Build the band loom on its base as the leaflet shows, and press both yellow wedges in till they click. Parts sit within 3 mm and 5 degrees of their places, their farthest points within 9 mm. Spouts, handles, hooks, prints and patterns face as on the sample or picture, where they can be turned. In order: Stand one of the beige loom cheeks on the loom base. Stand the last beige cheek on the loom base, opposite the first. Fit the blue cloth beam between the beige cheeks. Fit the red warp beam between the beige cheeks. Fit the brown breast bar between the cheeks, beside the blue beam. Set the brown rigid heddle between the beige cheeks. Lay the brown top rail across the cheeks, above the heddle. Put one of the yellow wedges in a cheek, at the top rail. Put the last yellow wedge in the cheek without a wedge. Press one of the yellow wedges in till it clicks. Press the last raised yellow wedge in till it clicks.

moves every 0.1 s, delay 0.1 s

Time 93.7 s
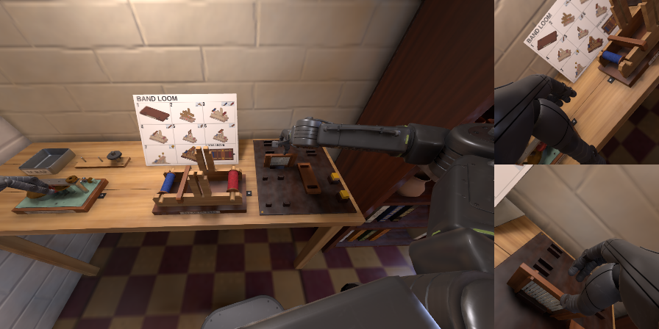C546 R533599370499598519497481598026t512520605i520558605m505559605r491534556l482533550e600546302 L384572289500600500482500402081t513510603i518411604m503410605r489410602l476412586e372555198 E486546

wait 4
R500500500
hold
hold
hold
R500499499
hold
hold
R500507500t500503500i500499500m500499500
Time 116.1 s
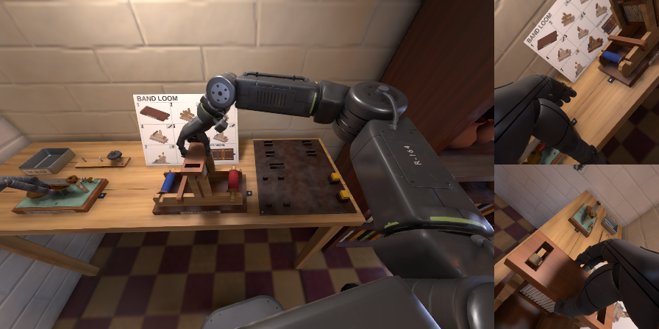C546 R461578340500600500400500497052t514510606i519575606m503575606r492534556l483533550e556536321 L384572289500600500482500402081t513510603i518411604m503410605r489410602l476412586e373555198 E486546

hold
R502500499501500499500
R503502500502500498500
R503504499
R502506499
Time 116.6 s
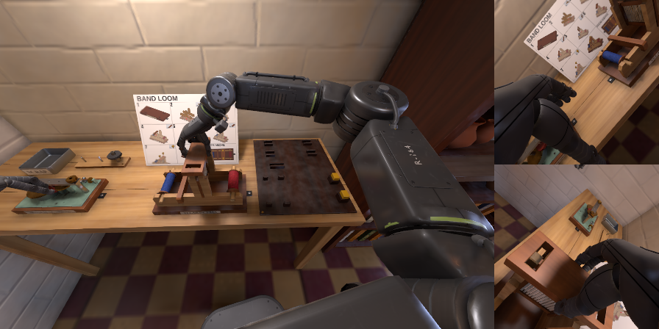C546 R462578340501600501400502497052t514510606i519575606m503575606r492534556l483533550e556536321 L384572289500600500482500402081t513510603i518411604m503410605r489410602l476412586e373555198 E486546

R502506499501500499500
R502507499
R501507499
R501507499
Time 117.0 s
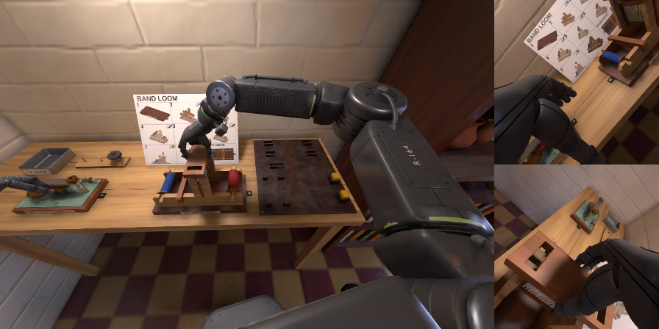C546 R462581340502600502400502497052t514510606i519575606m503575606r492534556l483533550e555537321 L384572289500600500482500402081t513510603i518411604m503410605r489410602l476412586e373555198 E486546

R501505499
hold
hold
hold
